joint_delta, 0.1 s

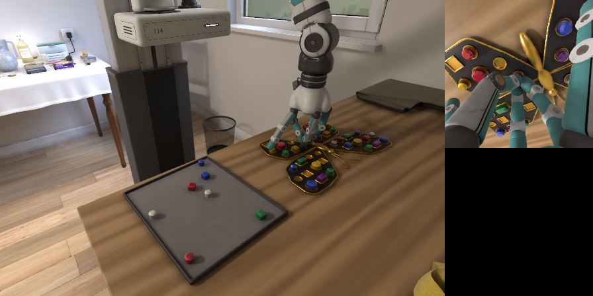R joints -18 51 102 0 27 12, 552 160 32, 1 0 -100, 99 11 1, 0, tips 0 -5 145, 103 -33 138, 7 5 148, -6 4 150, -102 -33 138. Torso joints 745. Camera 932 -385 385, -70 50 -52, 59 81 -2

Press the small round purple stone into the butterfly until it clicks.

R500516496502491499501t500504498i504499497m494495496r507495496l498499498 T498
